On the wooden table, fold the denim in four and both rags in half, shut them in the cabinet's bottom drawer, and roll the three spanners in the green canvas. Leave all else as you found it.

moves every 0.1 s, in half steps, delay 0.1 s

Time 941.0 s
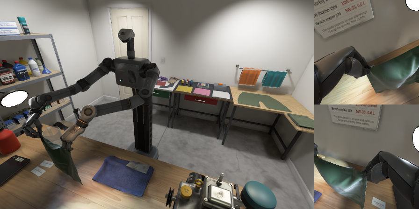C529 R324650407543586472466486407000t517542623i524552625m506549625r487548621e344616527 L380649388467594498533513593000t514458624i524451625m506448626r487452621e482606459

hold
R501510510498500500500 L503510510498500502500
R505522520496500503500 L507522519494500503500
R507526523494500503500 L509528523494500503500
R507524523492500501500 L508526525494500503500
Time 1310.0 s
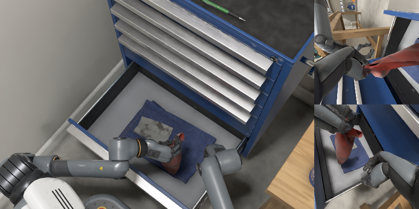C566 R532863347487595472496528596020t517528624i525565625m506565625r486565621e545801248 L500846363548559565419500559000t516459622i524444625m506446624r487452621e372830339

R500536500e504530500 L500536500e500538496
R502548499e502542499 L500546500e498546496
R500550500e497546499 L500548500e498542496
R499544498e497544499 L500546500e499540498
R500536500e502538499 L500538500e500540500
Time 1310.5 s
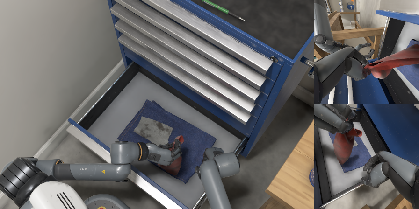C566 R531876347487595472496528596020t517528624i525565625m506565625r486565621e545812248 L500858363548559565419500559000t516459622i524444625m506446624r487452621e372840338

R500524500e504534498 L500524500e500538504
R500510500e504518498 Le500522504
L500500500
hold
hold
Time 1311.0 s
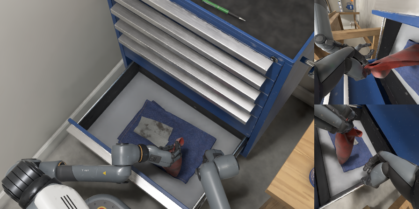C566 R532879347487595472496528596020t517528624i525565625m506565625r486565621e546816248 L500861363548559565419500559000t516459622i524444625m506446624r487452621e372846338

hold
hold
hold
hold
hold
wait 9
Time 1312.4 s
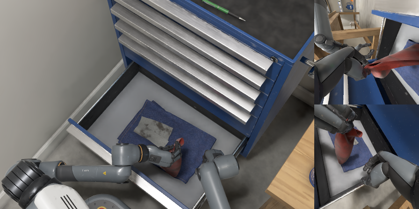C566 R531879347487595472496528596020t517528624i525565625m506565625r486565621e546816248 L500861363548559565419500559000t516459622i524444625m506446624r487452621e372845338

hold
hold
hold
L500506500
L501514502
L501518502498500501500
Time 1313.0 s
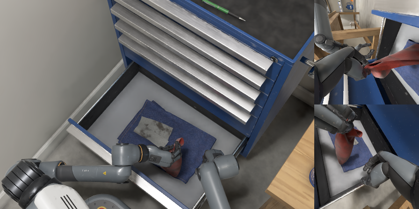C566 R531879347487595472496528596020t517528624i525565625m506565625r486565621e546816248 L500862363548559565419500559000t516459622i524444625m506446624r487452621e372846338

L503518501
L503516501498500501500
L502516504498500501500
L502518504
L502518504498500501500
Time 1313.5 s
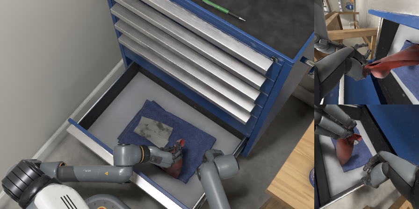C566 R531879347487595472496528596020t517528624i525565625m506565625r486565621e546816248 L500867363547561564419500559000t516459622i524444625m506446624r487452621e372846338

L503514505496500502500
L504512509496500502500
L505512511494500501500
L505512511494500501500
L505514511494500501500
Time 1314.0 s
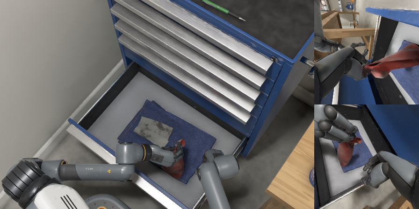C566 R531879347487595472496528596020t517528624i525565625m506565625r486565621e546816248 L501871365546563562419501559000t516459622i524444625m506446624r487452621e373845339

L506514513496500500500
L506512513496500500500
L504512512496500500500
L504512512494500501500
L506512513494500501500
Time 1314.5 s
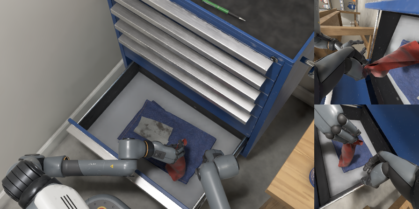C566 R531879347487595472496528596020t517528624i525565625m506565625r486565621e546816248 L503875368546567559419504559000t516459622i524444625m506446624r487452621e375845343

L506514513494500501500
L506516513493500499500
L504516513493502499500
L505516515494502501500
L507516514494500501500
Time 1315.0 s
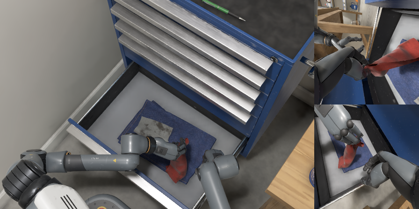C566 R531879347487595472496528596020t517528624i525565625m506565625r486565621e546816248 L504879372546570554420508559000t516459622i524444625m506446624r487452621e377843348

L507516514494500501500
L504516513491500500500
L504516513491502500500
L505516515494502501500
L505516515494500501500
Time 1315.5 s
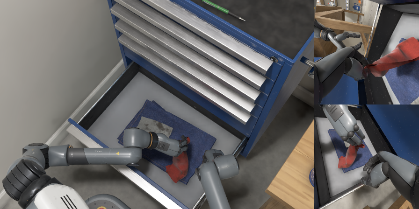C566 R531879347487595472496528596020t517528624i525565625m506565625r486565621e546816248 L506884375546574549420511559000t516459622i524444625m506446624r487452621e379841353

L505516515493500499500
L506514513493500499500
L504510507
L501504502498500501500
hold
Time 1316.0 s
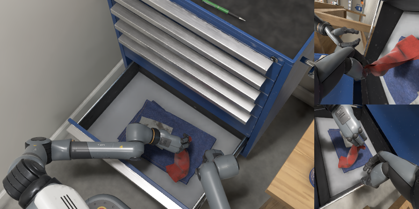C566 R531879347487595472496528596020t517528624i525565625m506565625r486565621e546816248 L507888378546577545420514558000t516459622i524444625m506446624r487452621e381839355

hold
hold
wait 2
L501506506497502499500
L503512514493502499500
L504514516490502498500
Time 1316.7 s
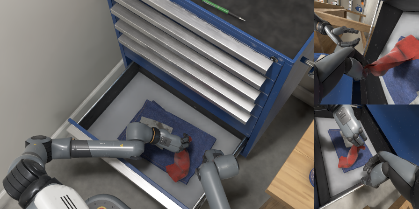C566 R531879347487595472496528596020t517528624i525565625m506565625r486565621e546816248 L508889380547578542420516558000t516459622i524444625m506446624r487452621e382838358

L504514516490502498500
L504514516492502497500
L504514516492502497500
L504514516490502498500
L503514514490502498500
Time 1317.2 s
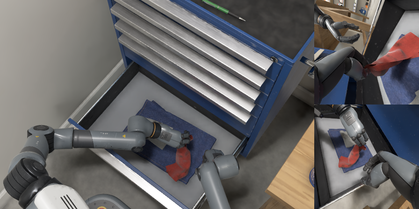C566 R531879347487595472496528596020t517528624i525565625m506565625r486565621e546816248 L509893383549580536422522558000t516459622i524444625m506446624r487452621e384833364

L503514514490502498500
L504514516490502498500
L504514518492502497500e521474525
L504512516492500497500e521478519
Le513484513
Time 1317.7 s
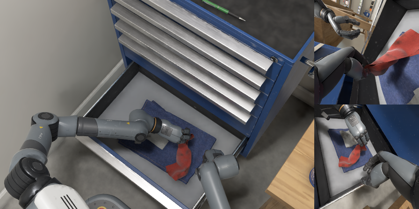C566 R531879347487595472496528596020t517528624i525565625m506565625r486565621e546816248 L510897388551581528423528557000t516459622i524444625m506446624r487452621e389825373

hold
L500500500
hold
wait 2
L500508509496500500500
L501514515492502497500e513510496
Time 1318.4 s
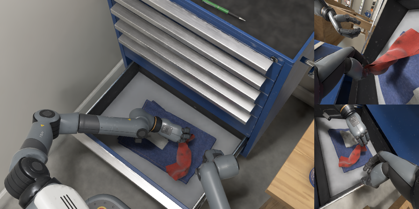C566 R531879347487595472496528596020t517528624i525565625m506565625r486565621e545816248 L510897388551582527423529557000t516459622i524444625m506446624r487452621e390823374

L502514517489504496500e514518488
L502512517489502496500
L501514515489502496500
L501516515491502495500
L500516518491502495500
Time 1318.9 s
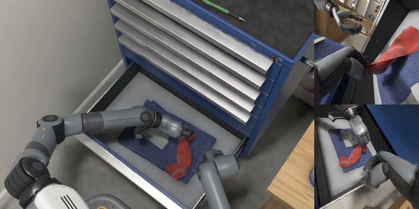C566 R531879347487595472496528596020t517528624i525565625m506565625r486565621e546816248 L510901393554582518425537555000t516459622i524444625m506446624r487452621e395830369

L500516518489502496500
L503514519489502496500
L501514515491502495500
hold
L501502502497500499500
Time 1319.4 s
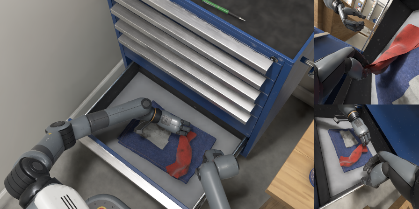C566 R531879347487595472496528596020t517528624i525565625m506565625r486565621e546816248 L511905397558581510428544553000t516459622i524444625m506446624r487452621e402832367

hold
L500500500
hold
L499504503
L500508504503500501500
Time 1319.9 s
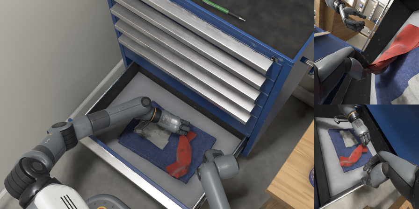C566 R531879347487595472496528596020t517528624i525565625m506565625r486565621e546816248 L511906397558581509428545553000t516459622i524444625m506446624r487452621e403833366

L500510504
L498510505
L499508507501498502500
L501508506
L500510504503500501500
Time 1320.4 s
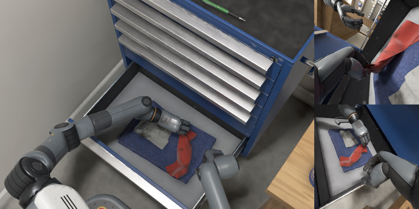C566 R531879347487595472496528596020t517528624i525565625m506565625r486565621e546816248 L511908399557582511427544553000t516459622i524444625m506446624r487452621e406833366

L498510505
L498510505
L498510505
L500510504503498501500
L500508504
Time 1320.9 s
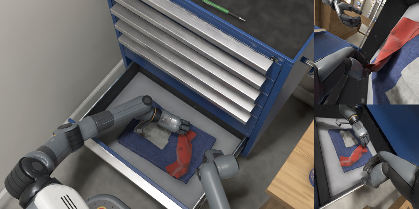C566 R531879347487595472496528596020t517528624i525565625m506565625r486565621e546816248 L511911400557581513427543553000t516459622i524444625m506446624r487452621e409833365

L498510505
L499508507501500502500
L500508504
L500510504502500504500
L500512504
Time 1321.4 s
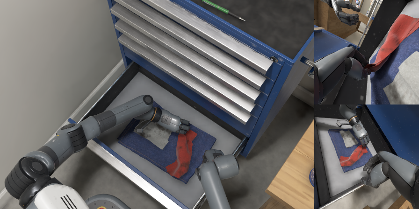C566 R531879347487595472496528596020t517528624i525565625m506565625r486565621e546816248 L510914402555582514426541554000t516459622i524444625m506446624r487452621e412832365

L500510504503500501500
L500508504503500501500
L499508507502500504500
L499510507502500504500
L500510504
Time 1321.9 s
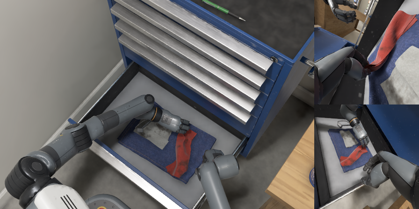C566 R531879347487595472496528596020t517528624i525565625m506565625r486565621e546816248 L510916403554583515425538554000t516459622i524444625m506446624r487452621e416831364

L501508502501500502500
hold
L500500500
hold
hold
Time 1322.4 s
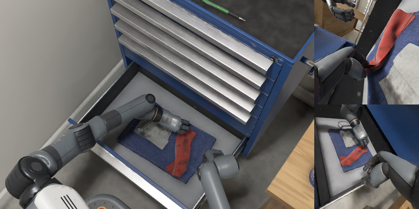C566 R531879347487595472496528596020t517528624i525565625m506565625r486565621e546816248 L510918404553583516425537555000t516459622i524444625m506446624r487452621e419830364

Lt505471485i498520491m500508496r500498500
Lt503486494i499509496m500501499r499492500
Lt501505500i500496499m500492501r499487500
Lt500512501i501491500m500489501r499485500
Lt501514501i501490500m500490500
Lt500511501m500494500
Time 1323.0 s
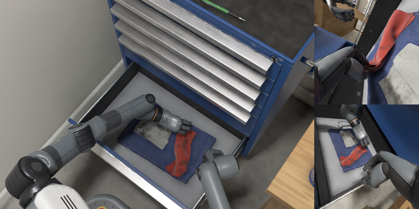C566 R531879347487595472496528596020t517528624i525565625m506565625r486565621e546816248 L510918404553583516425537555011t517466623i525439624m506438624r486438621e419830364

Lt500504500i500498500m500498500
hold
L500498500t500499500m500501500
hold
hold
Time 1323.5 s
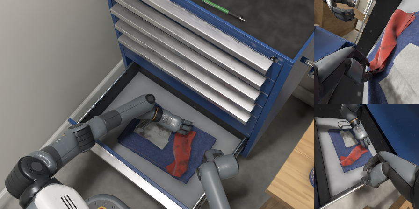C566 R531879347487595472496528596020t517528624i525565625m506565625r486565621e546816248 L510918404553583516425537555021t517472623i525435625m506435624r486435621e419830364

hold
L500498500
hold
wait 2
L500498500t500506500i501494500m500493500r499493500
L498496501t500507500i501493500
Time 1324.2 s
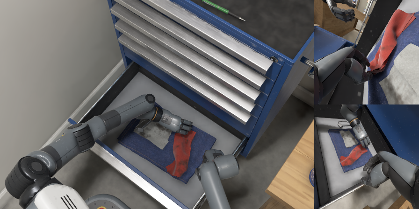C566 R531879347487595472496528596020t517528624i525565625m506565625r486565621e546816248 L510917404553583516425537555021t517472623i525435625m506435624r486434621e418831364

L496496502
L496496502m500497500
L498494501r500499500
L498494501
L499494503
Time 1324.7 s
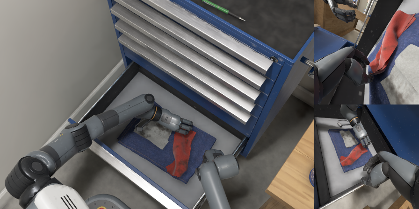C566 R531879347487595472496528596020t517528624i525565625m506565625r486565621e546816248 L510916404553583516425537555035t517479623i526428625m506427624r485427621e416831365

L497496504
L494488501
L489476496e449500514
L485468492e436498516
L482466491e439496512
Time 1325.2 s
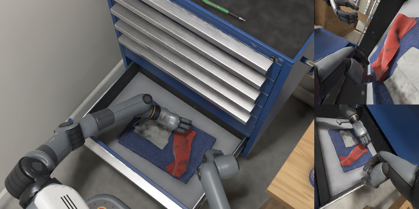C566 R531879347487595472496528596020t517528624i525565625m506565625r486565621e546816248 L508912404553584516425537555035t517479623i526428625m506427624r485427621e409831366

L482466491e445494511
L482464491e450490511
L482464491e454488511
L482466491e459484511
L488474493
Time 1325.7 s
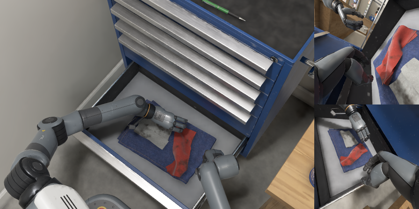C566 R531879347487595472496528596020t517528624i525565625m506565625r486565621e546816248 L503903401553584516425537555035t517479623i526428625m506427624r485427621e395829370

hold
L500498500
hold
hold
R489508505504488500500t500496500i500504500m500505500r500505500
R479516508509474500500t500490500i501510500m500510500r499510500
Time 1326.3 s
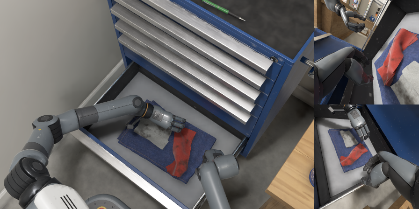C566 R531879347487595472496527596020t517528624i525565625m506565625r486565621e545816249 L502900401553584516425537555035t517479623i526428625m506427624r485427621e391827371

R476518510509468500500i501509500
R476518510508470498500
R476516510508470498500
R476518510509468500500
R476518510509468500500
